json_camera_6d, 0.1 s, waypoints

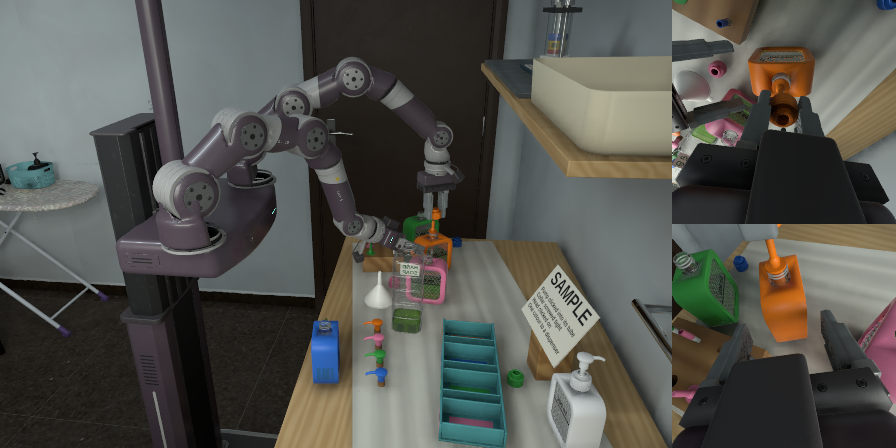R 208 56 1432, 79 29 55, 45 34 -82, 80. L 278 -30 1434, 3 92 40, 96 -14 24, 31. Base. Camera 742, -3 -92 -40
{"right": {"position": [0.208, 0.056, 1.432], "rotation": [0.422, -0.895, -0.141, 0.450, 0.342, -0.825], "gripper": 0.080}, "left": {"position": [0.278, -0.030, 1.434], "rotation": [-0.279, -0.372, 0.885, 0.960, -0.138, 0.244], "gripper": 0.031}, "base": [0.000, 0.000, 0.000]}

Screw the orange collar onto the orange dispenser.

{"right": {"position": [0.207, 0.057, 1.430], "rotation": [0.421, -0.896, -0.139, 0.452, 0.340, -0.825], "gripper": 0.080}, "left": {"position": [0.277, -0.030, 1.434], "rotation": [-0.270, -0.375, 0.887, 0.962, -0.134, 0.236], "gripper": 0.000}, "base": [0.001, 0.000, 0.000]}
